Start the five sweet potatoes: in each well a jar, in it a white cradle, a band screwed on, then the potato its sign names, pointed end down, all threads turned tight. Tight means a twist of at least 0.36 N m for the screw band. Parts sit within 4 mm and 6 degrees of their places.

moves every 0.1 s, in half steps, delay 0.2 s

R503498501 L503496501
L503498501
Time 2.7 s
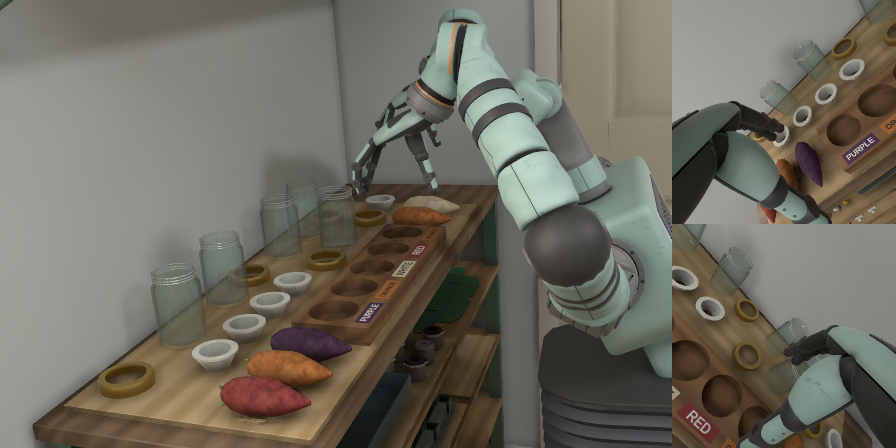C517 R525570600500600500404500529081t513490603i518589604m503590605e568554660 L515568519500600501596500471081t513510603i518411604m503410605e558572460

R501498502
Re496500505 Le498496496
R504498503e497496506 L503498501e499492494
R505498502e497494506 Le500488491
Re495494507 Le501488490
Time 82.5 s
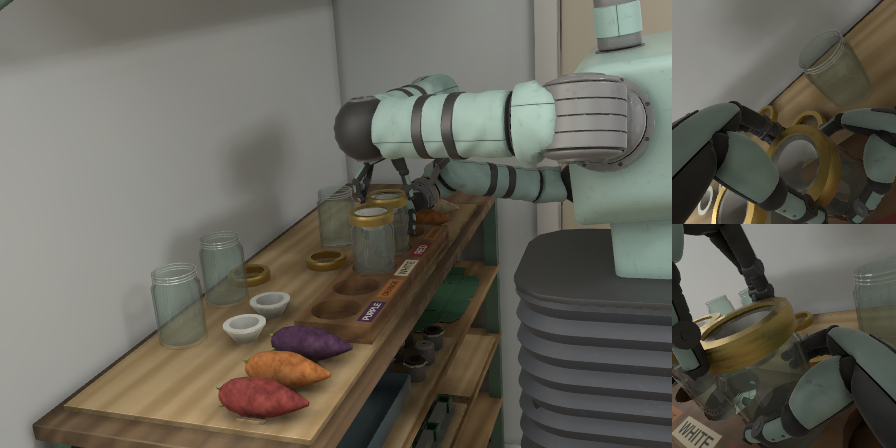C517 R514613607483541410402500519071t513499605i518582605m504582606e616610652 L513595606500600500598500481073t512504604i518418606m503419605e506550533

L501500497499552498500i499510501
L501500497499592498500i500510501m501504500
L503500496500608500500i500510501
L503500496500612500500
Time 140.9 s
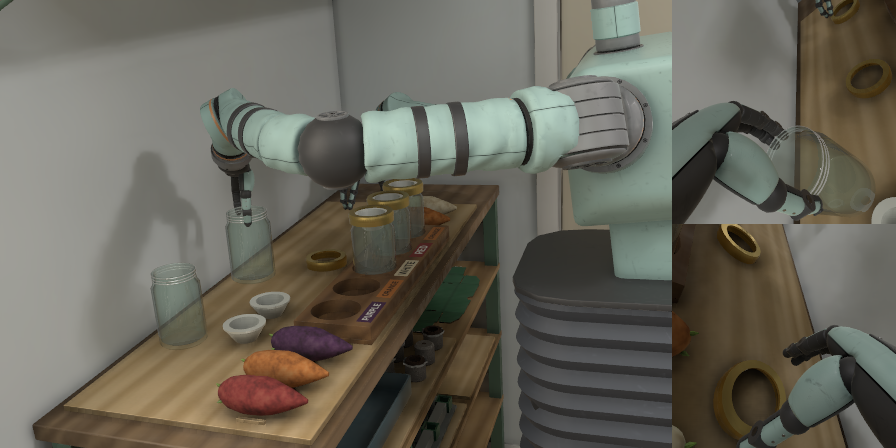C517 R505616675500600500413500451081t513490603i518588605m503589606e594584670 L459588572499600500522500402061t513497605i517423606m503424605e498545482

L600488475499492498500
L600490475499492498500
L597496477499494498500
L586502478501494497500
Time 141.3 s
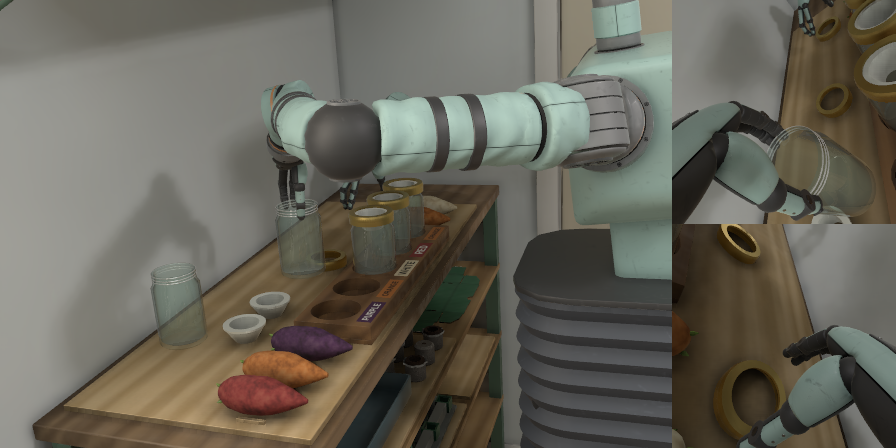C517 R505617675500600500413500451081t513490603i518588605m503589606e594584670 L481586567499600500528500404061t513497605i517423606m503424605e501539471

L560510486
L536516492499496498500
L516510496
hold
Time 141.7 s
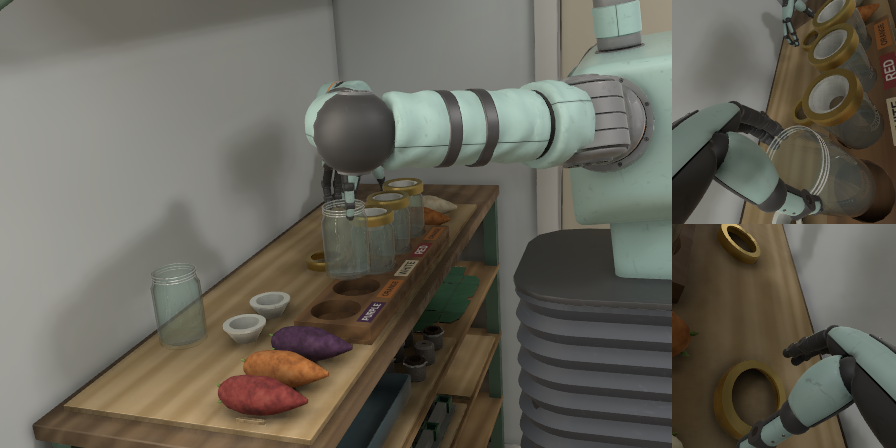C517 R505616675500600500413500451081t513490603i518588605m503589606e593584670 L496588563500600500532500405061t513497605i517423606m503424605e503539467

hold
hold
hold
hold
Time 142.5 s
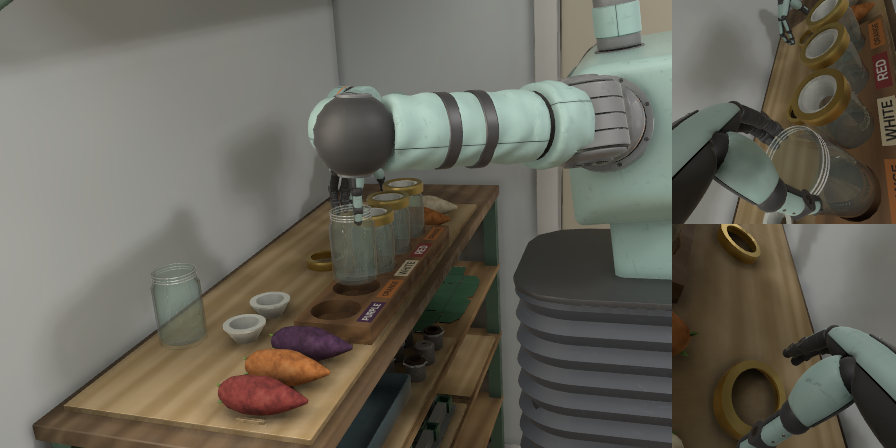C517 R505617675500600500413500451081t513490603i518588605m503589606e593584670 L497589563500600500533500406061t513497605i517423606m503424605e503539467

hold
hold
hold
hold
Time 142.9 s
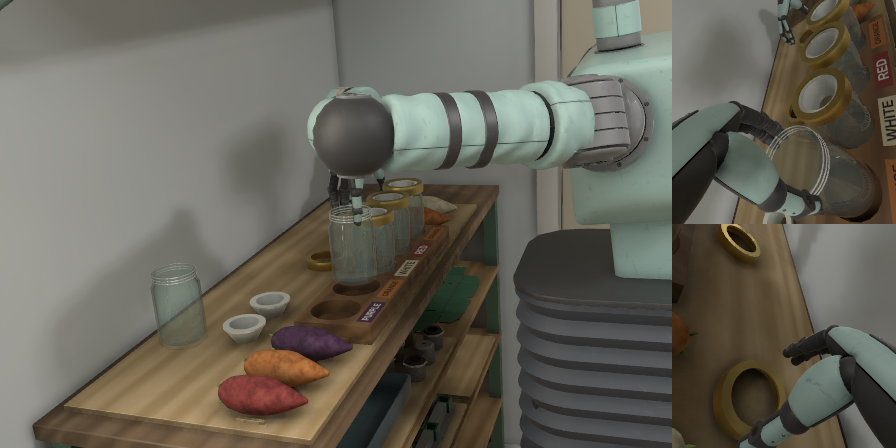C517 R505617675500600500413500451081t513490603i518588605m503589606e593584670 L497589563500600500533500406061t513497605i517423606m503424605e503539467

hold
hold
hold
hold
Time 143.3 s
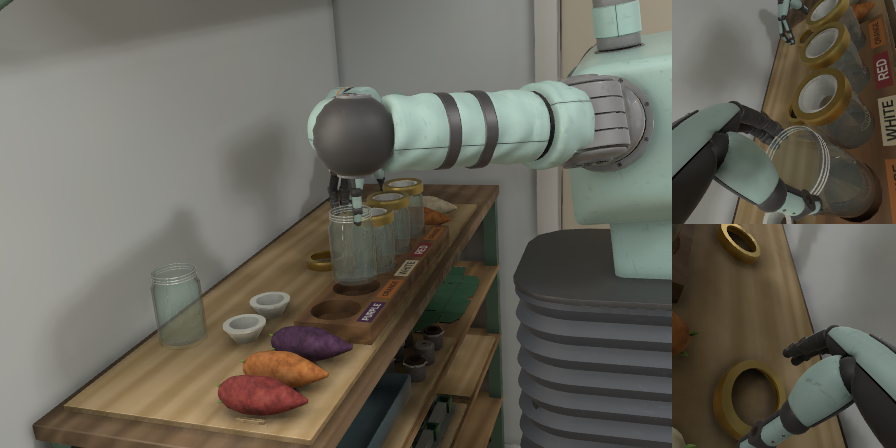C517 R505617675500600500413500451081t513490603i518588605m503589606e593584670 L497589563500600500533500406061t513497605i517423606m503424605e503539467

hold
hold
hold
L503500496
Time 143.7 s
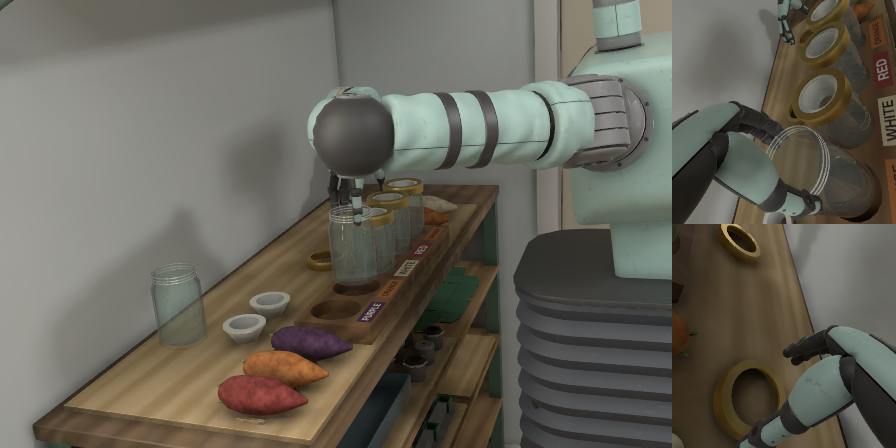C517 R505617675500600500413500451081t513490603i518588605m503589606e593584670 L497589563500600500533500406061t513497605i517423606m503424605e503539467

L502504495
L502508495
L502512495
L503516496
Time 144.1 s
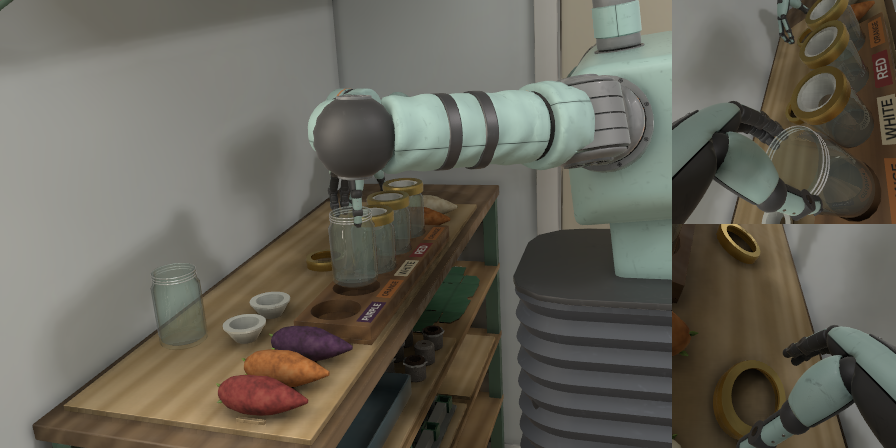C517 R505617675500600500413500451081t513490603i518588605m503589606e593584670 L497591563500600500533500406061t513497605i517423606m503424605e503540467

L502518499
L502518499
L502518499
L503514496
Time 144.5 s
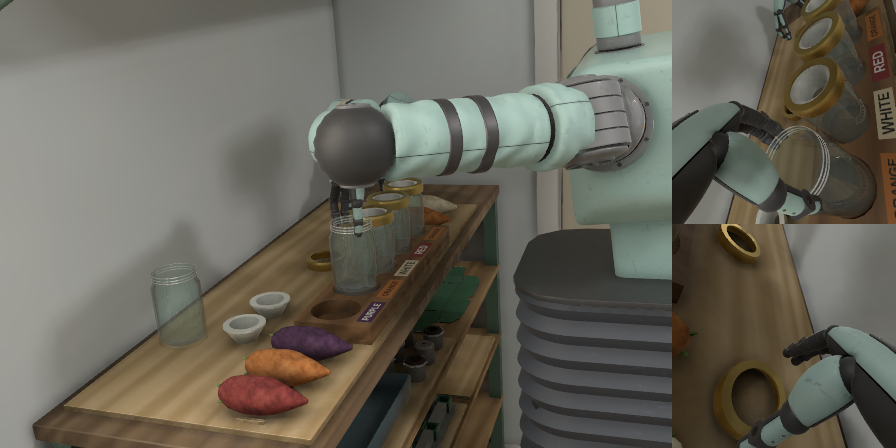C517 R505617675500600500413500451081t513490603i518588605m503589606e593584670 L497595562500600500533500406061t513497605i517423606m503424605e503543467

L503510496
hold
hold
hold
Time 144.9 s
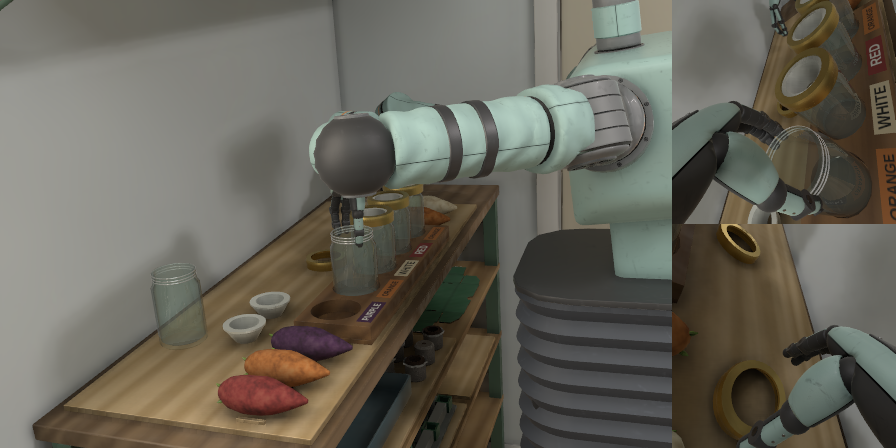C517 R505617675500600500413500451081t513490603i518588605m503589606e593584670 L497598562500600500533500406061t513497605i517423606m503424605e502544467

hold
hold
hold
hold
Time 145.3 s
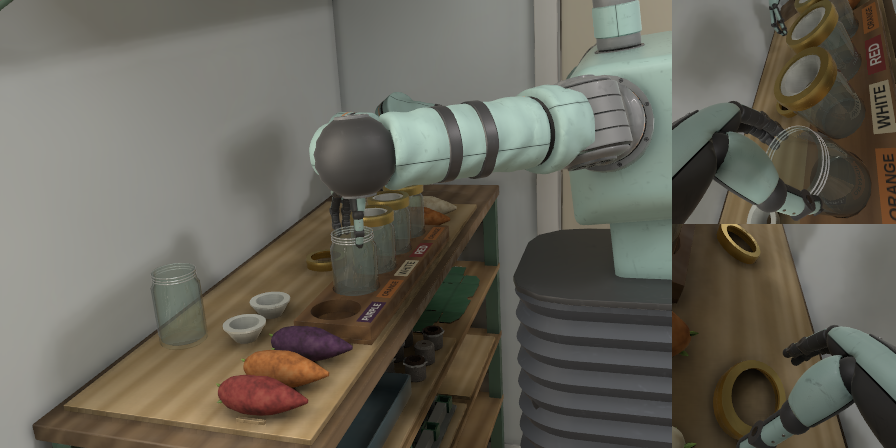C517 R505617675500600500413500451081t513490603i518588605m503589606e593584670 L497598562500600500533500406061t513497605i517423606m503424605e502544467

hold
Lt501480499m501506500
Lt500490500i500506500m501503500
Lt500501500i500499500m499500500
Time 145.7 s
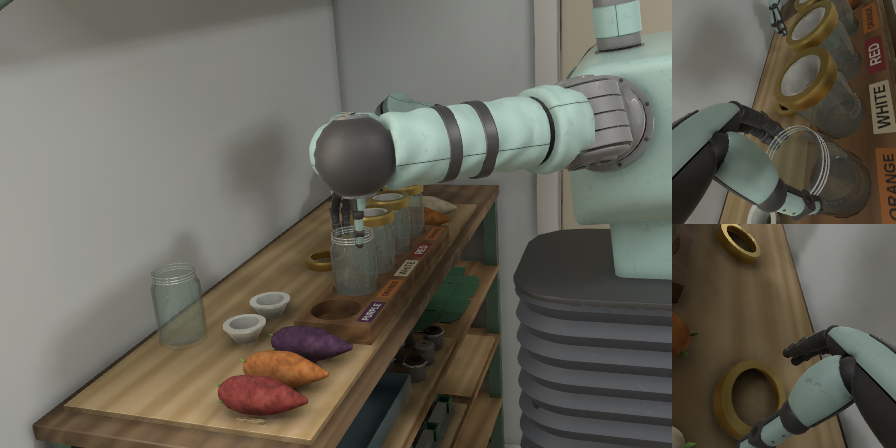C517 R505617675500600500413500451081t513490603i518588605m503589606e593584670 L497598562500600500533500406061t513497605i517423606m503424605e502544467

L502496499m500499500
L502492499t500501500i500498500m500498500
L502480499t500501500i500498500m500498500
L499466498t500503500i500497500m500497500
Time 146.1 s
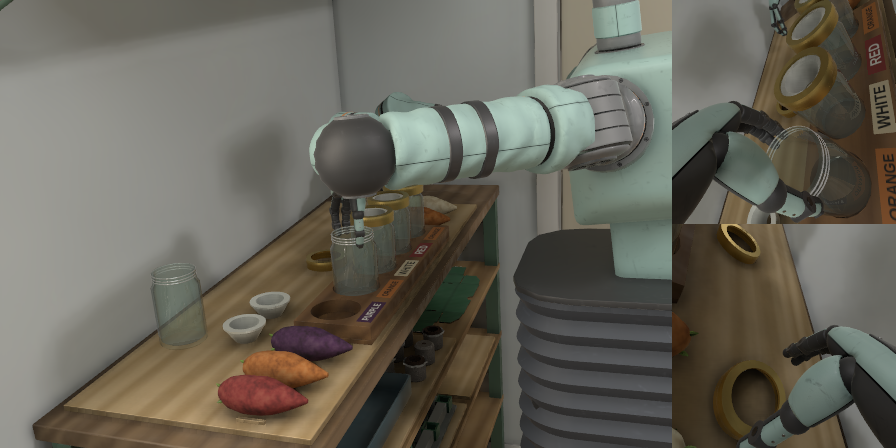C517 R505617675500600500413500451081t513490603i518588605m503589606e593584670 L497598562500600500533500406065t513499605i517421605m503423605e502544467

L491464496t500509499i500495500m500492500
L479472495502498499500t500508499i500495500
L455490492502494499500t500505500i500496500
L433510489500492500500
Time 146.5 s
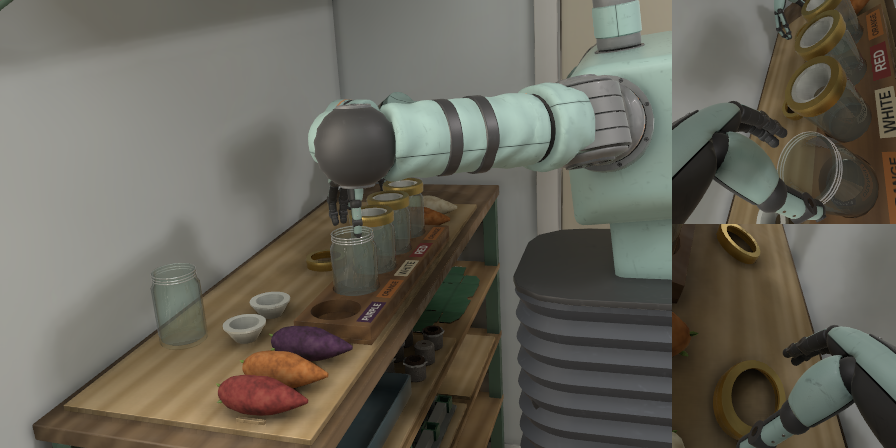C517 R505617675500600500413500451081t513490603i518588605m503589606e593584670 L495592562500600500533500406076t513505604i518416605m503417606e503541466

L418526487498490501500
L411534487501488502500
L415540487501488502500
L423546487499490503500
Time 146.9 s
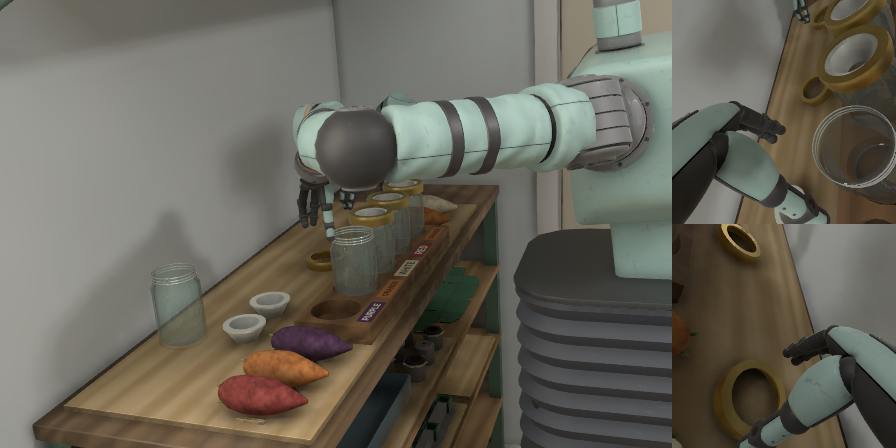C517 R505617675500600500413500451081t513490603i518588605m503589606e593584670 L480596560501600500539500408081t513508604i518414605m503414605e502544467

L438552490499492503500
L455552492501492502500e493528520
L474546494501492502500
L489536497
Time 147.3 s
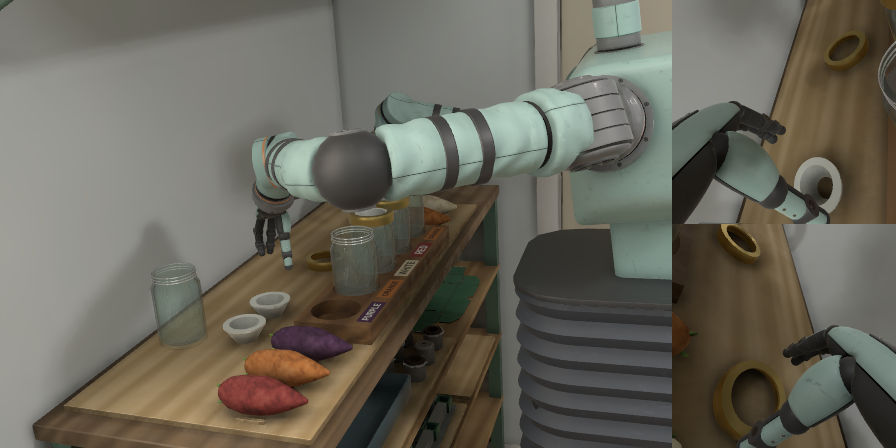C517 R505617675500600500413500451081t513490603i518588605m503589606e594584670 L464607558501600500546500411081t513508604i518414605m503414605e501551470

L499518498
L502504499
L502498499500498500500
hold
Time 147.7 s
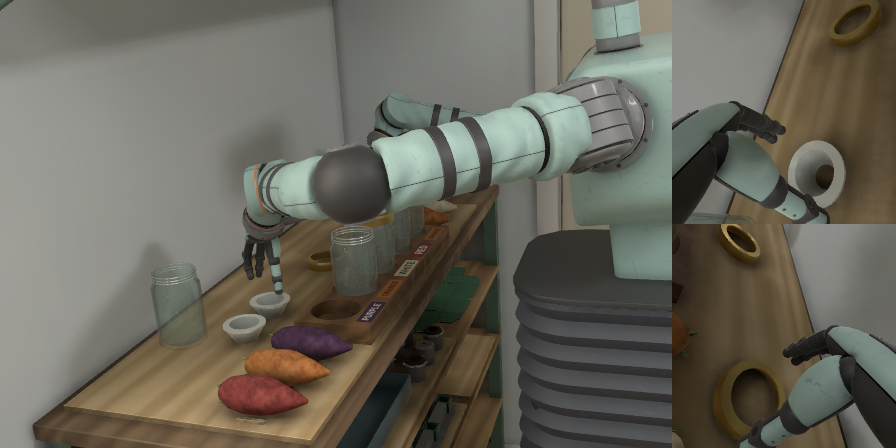C517 R505617675500600500413500451081t513490603i518588605m503589606e594585670 L461613558500600500548500412081t513508604i518414605m503414605e501554471

hold
hold
hold
hold
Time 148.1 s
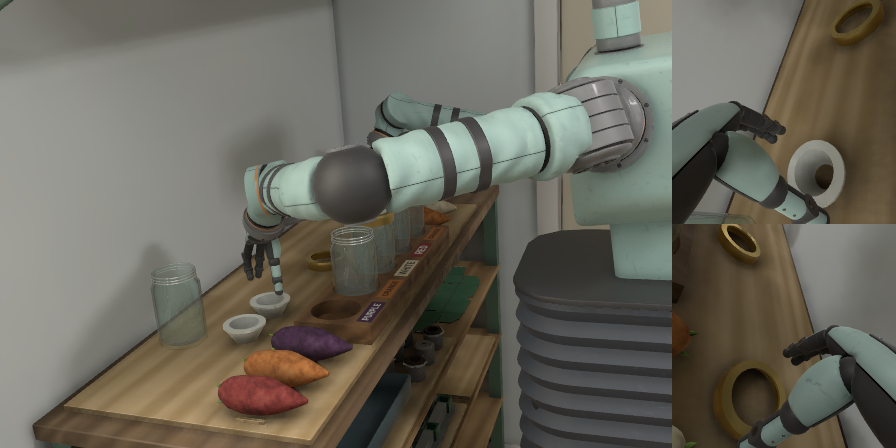C517 R505617675500600500413500451081t513490603i518588605m503589606e594585670 L461614558500600500549500413081t513508604i518414605m503414605e501554471

hold
hold
hold
L504508498
